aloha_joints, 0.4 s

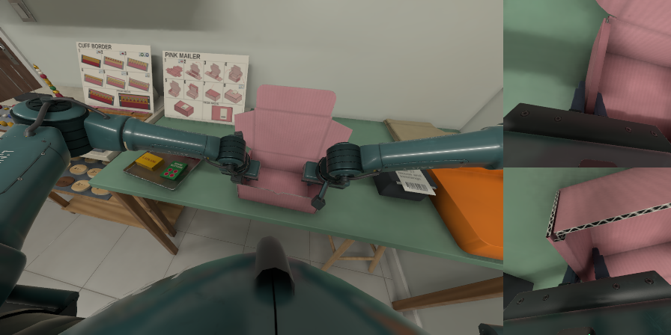R joints 101 40 -121 118 -123 64 -82, 471 -161 35, 45 -3 -89, 14 99 4, 21. L joints 89 28 -108 107 -123 66 -100, 490 63 19, 43 -7 -90, -16 -99 0, 9. Torso joints 331. Base. Head 5 46. Camera 109 7 461, 69 6 -72, 9 -100 0
[1.555, 0.488, -1.878, 1.869, -2.146, 1.156, -1.737, 0.08, 1.768, 0.702, -2.104, 2.067, -2.149, 1.116, -1.429, 0.19, 0.331, 0.000, 0.000, 0.000, 0.091, 0.800]

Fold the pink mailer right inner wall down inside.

[1.553, 0.509, -1.880, 1.880, -2.165, 1.140, -1.738, 0.00, 1.762, 0.689, -2.119, 2.047, -2.143, 1.134, -1.440, 0.10, 0.331, 0.000, 0.000, 0.000, 0.091, 0.799]
